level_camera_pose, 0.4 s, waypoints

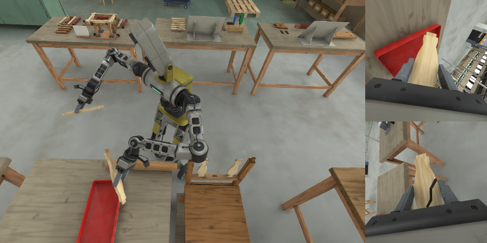R -672 896 819, -54 68 -51, -12 53 84, 57. L -270 839 312, -40 64 -66, -17 -76 -63, 57. Base. Camera 1870, 3 77 64, 100 -4 0
R332724455446568449488553584057 L433710328460564434483424437057 B500500500

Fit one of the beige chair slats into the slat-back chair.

R332724455446568449488553584047 L433710328460564434483424437047 B497500647
